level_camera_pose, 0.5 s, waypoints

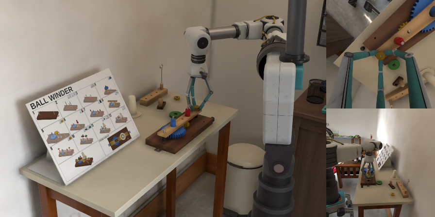R 147 793 1703, 0 100 0, -97 0 25, 23, tips 0 -18 198, 16 9 199, -16 9 199. Base. Camera 869, 0 43 90, 100 -1 0
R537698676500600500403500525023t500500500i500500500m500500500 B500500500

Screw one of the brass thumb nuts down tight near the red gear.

R537698676500600500495500600009t500520494i474485489m525486489
